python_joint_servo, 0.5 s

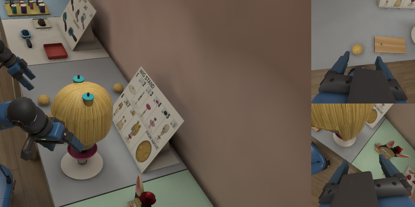R joints 32 18 106 28 -105 -88, 550 -391 1050, 47 24 -85, 84 -42 35, 94. L joints -10 -30 125 -7 -60 14, 377 187 899, 58 0 -81, 3 -100 1, 80. Torso joints 759. Base. Camera 582 -1152 1826, 24 76 -60, 97 -19 15
right.servo_j([0.559, 0.316, 1.857, 0.484, -1.828, -1.532])
right.gripper.move(0.094)
left.servo_j([-0.178, -0.523, 2.181, -0.124, -1.050, 0.237])
left.gripper.move(0.080)
torso.move(0.759)
base.move(0.000, 0.000, 0.000)

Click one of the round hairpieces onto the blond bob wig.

right.servo_j([0.561, 0.315, 1.860, 0.485, -1.829, -1.532])
left.servo_j([-0.031, -0.443, 1.928, -0.028, -0.910, 0.050])
